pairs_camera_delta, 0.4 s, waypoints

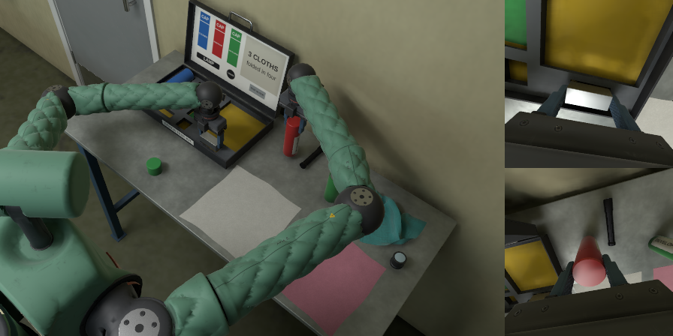R 140 -144 1587, -3 61 79, 76 53 -37, 49. L -145 -105 1669, -4 61 79, 77 52 -37, 76. Base. Camera 1317, 3 -61 -79

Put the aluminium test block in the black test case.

R: position x=+0 y=+0 z=+0 grip=-6 | L: position x=+0 y=+8 z=+12 grip=-6 | base forward=+0 left=+0 turn_left=+0.0
